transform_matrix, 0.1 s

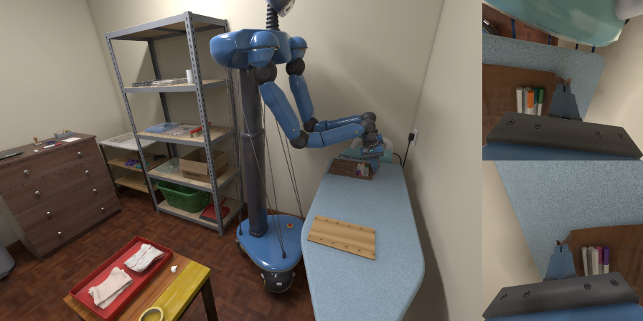R 576 1 939, 30 0 -95, -95 -2 -30, 2. L 572 169 939, 30 0 -95, 95 2 30, 2. Base. Camera 535 -1164 1476, -50 76 -41, 85 52 -8
right matrix: 0.024 -0.952 0.305 0.576 -1.000 -0.025 0.001 0.001 0.006 -0.305 -0.952 0.939; gripper: 0.002
left matrix: -0.019 0.954 0.299 0.572 1.000 0.019 0.002 0.169 -0.003 0.299 -0.954 0.939; gripper: 0.002
base: 0.000 0.000 0.000

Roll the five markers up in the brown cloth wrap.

right matrix: 0.023 -0.912 0.409 0.562 -1.000 -0.022 0.008 0.000 0.002 -0.409 -0.913 0.945; gripper: 0.004
left matrix: -0.019 0.915 0.403 0.557 1.000 0.017 0.009 0.169 0.001 0.403 -0.915 0.945; gripper: 0.003
